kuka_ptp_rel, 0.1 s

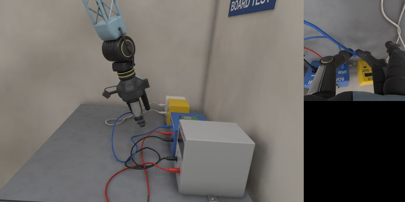R joints 5 61 2 94 -24 5 -42, 851 -51 54, 35 -4 -94, 46 88 14, 4, tips 0 -14 175, 30 94 177, 0 13 178, -30 94 176. Torso joints 686. Camera 413 -744 378, 55 79 -29, 83 -55 7

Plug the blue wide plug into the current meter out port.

PTP_REL {A1 -0.76, A2 0.33, A3 -0.76, A4 -0.28, A5 -0.21, A6 0.33, A7 0.01}
GRIP(0.0)
